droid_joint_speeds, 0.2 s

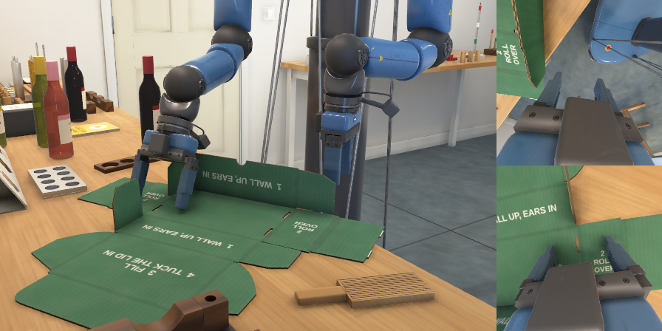R joints -12 -3 90 -6 -60 13, 504 -146 20, 46 1 -89, 1 -100 0, 94. L joints -17 -17 114 0 -97 -72, 314 141 58, 1 -1 -100, -100 -2 -1, 64. Torso joints 771. Base. Camera 1227 413 371, -85 -43 -30, -46 89 0

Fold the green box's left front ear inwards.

[0.00, 0.00, 0.00, 0.00, 0.00, 0.00, 0.00, -0.01, 0.00, -0.01, 0.00, 0.01, 0.01, 0.32, 0.000, 0.000, 0.000, 0.00]
